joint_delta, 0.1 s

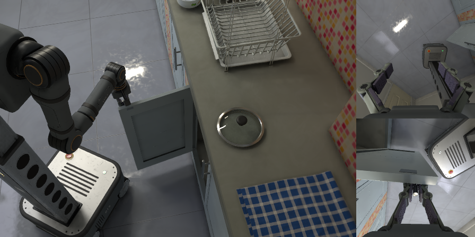R joints -18 0 114 1 -95 -50, 334 -215 272, 1 1 -100, -77 64 0, 11. L joints 0 136 118 133 -70 20, 403 336 689, 0 0 -100, 0 -100 0, 106. Torso joints 688. Camera -321 -836 1477, 48 26 -84, 43 -90 -3

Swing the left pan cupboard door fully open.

R539463476524545563489 L505489503491494505500
